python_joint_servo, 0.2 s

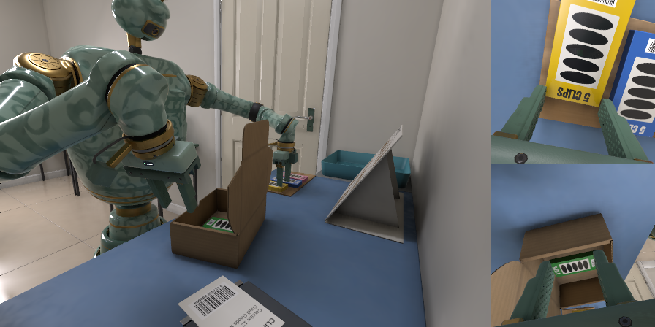R joints 62 38 -37 94 133 -133 -13, 513 -203 153, -11 40 -91, -96 -27 0, 44. L joints 65 64 -68 106 104 -101 73, 462 346 43, 0 0 -100, -2 100 0, 57. Torso joints 265. Base. Camera 841 -467 328, -55 80 -24, 82 57 2
right.servo_j([1.090, 0.661, -0.651, 1.644, 2.314, -2.325, -0.224])
right.gripper.move(0.044)
left.servo_j([1.142, 1.114, -1.192, 1.856, 1.817, -1.770, 1.277])
left.gripper.move(0.057)
torso.move(0.265)
base.move(0.000, 0.000, 0.000)

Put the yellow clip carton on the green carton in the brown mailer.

right.servo_j([1.090, 0.661, -0.651, 1.642, 2.314, -2.325, -0.225])
left.servo_j([1.081, 1.229, -1.201, 2.036, 1.777, -1.711, 1.334])
left.gripper.move(0.074)
